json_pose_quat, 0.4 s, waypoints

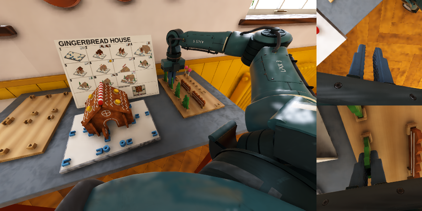R 506 -387 61, 0 0 -100, -24 -97 0, 7. L 348 390 291, 0 1 -100, -94 -35 0, 15. Base. Head -32 43. Camera 100 -44 364, 62 -39 -68, -53 -85 0
{"right": {"position": [0.506, -0.387, 0.061], "rotation": [0.001, -0.993, 0.118, 0.001], "gripper": 0.007}, "left": {"position": [0.348, 0.390, 0.291], "rotation": [0.003, -0.820, 0.572, 0.002], "gripper": 0.015}, "base": [0.000, 0.000, 0.000], "head": [-0.563, 0.746]}

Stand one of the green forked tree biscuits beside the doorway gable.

{"right": {"position": [0.503, -0.356, 0.155], "rotation": [0.000, -0.997, 0.071, 0.006]}}
